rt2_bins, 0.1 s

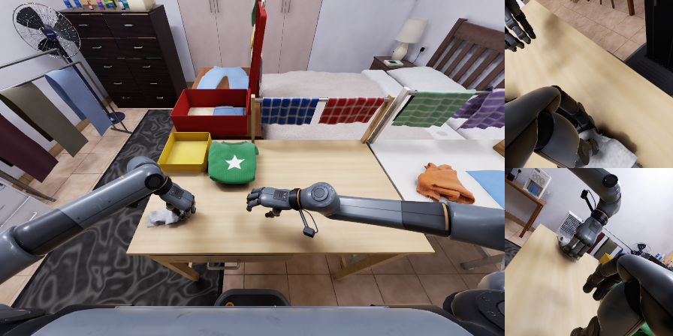R 396 -25 851, 10 35 -93, 29 88 37, 49, tips 16 14 123, 27 80 125, 6 80 125, -16 80 121. L 405 263 807, -2 27 -96, 10 96 27, 2, tips 17 -41 121, 25 -60 124, 6 -60 124, -13 -56 121. Base. Head 0 50. Camera 127 0 1400, 64 0 -77, 0 -100 0

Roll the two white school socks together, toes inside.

0 128 128 128 128 128 128 123 128 128 128 128 128 128 128 128 128 128 128 128 128 128 130 117 128 128 255 128 127 127 127 130 127 128 128 128 128 128 128 128 128 128 128 128
